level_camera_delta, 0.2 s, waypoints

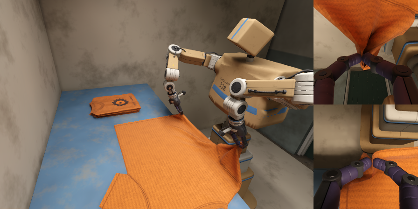R 184 609 1030, 40 90 15, 34 0 -94, 0, tips 0 1 143, 0 17 145. L 400 527 620, 36 92 14, -35 -1 94, 0, tips 0 2 144, 0 -13 145. Base. Camera 662, 2 47 88, 100 -4 0

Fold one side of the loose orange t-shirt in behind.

R485492495501500500500t500522485i500464480 L458481484498500505500t500477485i500535479 B500500500
